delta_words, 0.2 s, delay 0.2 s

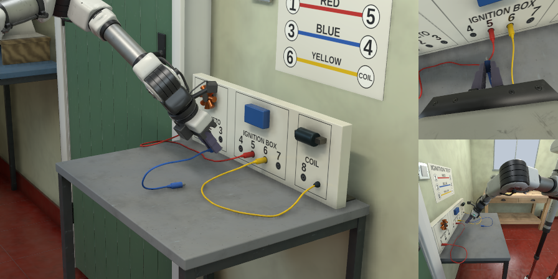R 19 531 1600, 52 77 37, 57 0 -82, 12. Base. Camera 1405, 1 31 95, 100 -2 0

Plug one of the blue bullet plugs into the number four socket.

R right 31 down 23 away 56 tipaway 0 close 12
